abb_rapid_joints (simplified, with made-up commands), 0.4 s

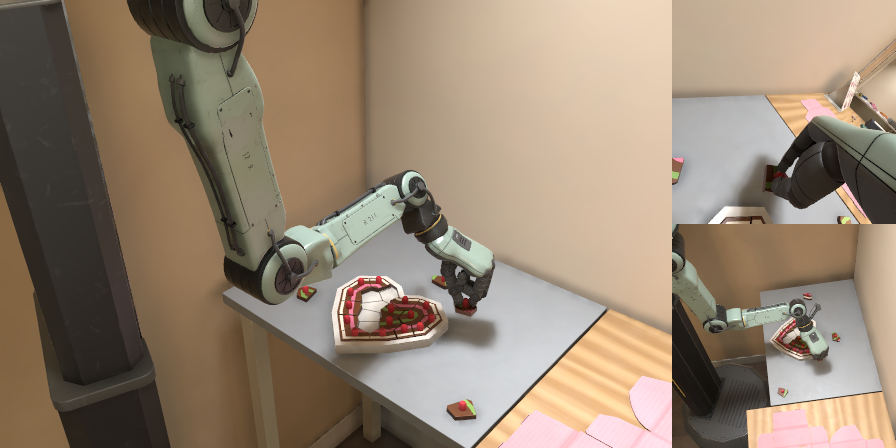R joints -23 4 88 -34 -77 69, 557 91 879, 0 0 -100, 74 -67 0, 0, tips 19 42 148, 22 69 150, 8 53 78, -13 49 70. Torso joints 823. Camera -115 -803 1719, 35 78 -52, 90 -43 -4
MoveAbsJ [-23.2,3.6,88.4,-34.4,-77.0,69.0], v10, fine, tool0;
g_MoveTo 0.2;
Set_thumb [19.3,41.6,148.3];
Set_index [21.9,69.0,149.9];
Set_middle [7.9,52.8,78.1];
Set_ring [-13.3,49.3,69.7];
Set_torso [822.6];

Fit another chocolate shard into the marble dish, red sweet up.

MoveAbsJ [-34.6,-3.0,96.2,-36.6,-87.4,80.9], v300, fine, tool0;
g_MoveTo 0.0;
Set_thumb [21.3,51.6,145.3];
Set_index [23.5,59.4,146.9];
Set_middle [7.9,53.8,76.3];
Set_ring [-13.3,51.5,67.2];
